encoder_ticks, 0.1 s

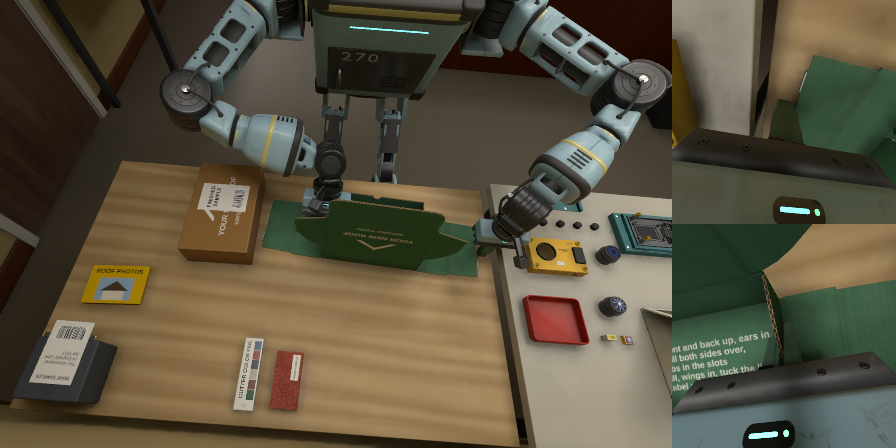R joints 105 32 -105 114 -139 76 -83, 506 -114 18, 49 -2 -87, -6 -100 -1, 2. L joints 116 48 -112 95 -93 67 -136, 519 292 14, 0 0 -100, -7 -100 0, 0. Torso joints 405. Base. Camera 893 -110 805, -48 3 -88, -4 100 5
3245,2409,848,3342,469,2908,1106,2,3366,2594,772,3131,989,2814,502,0,405,0,0,2048

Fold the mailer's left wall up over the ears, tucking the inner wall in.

3238,2408,843,3335,462,2902,1107,0,3359,2590,772,3125,987,2809,502,0,405,0,0,2048
